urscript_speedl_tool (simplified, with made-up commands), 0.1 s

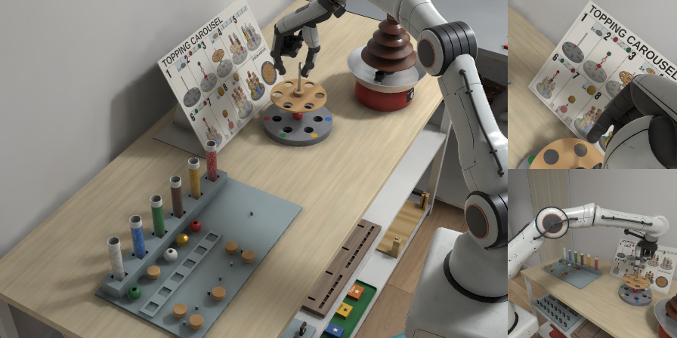R 110 1094 1669, -1 99 -15, -98 2 21, 21, tips 21 36 177, 21 97 178, 9 61 105, -14 57 94, -30 55 84. Base. Camera 1290, 0 66 76, 100 0 0

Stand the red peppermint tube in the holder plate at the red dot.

speedl(in_tool([0.008, -0.004, -0.033, 0.00, 0.00, 0.00]), a=5)
rq_move(216)
set_thumb([0.000, 0.000, 0.000])
set_index([0.000, 0.000, 0.000])
set_middle([0.000, 0.000, 0.000])
set_ring([0.000, 0.000, 0.000])
set_little([0.000, 0.000, 0.000])
set_base([0.000, 0.000, 0.00])
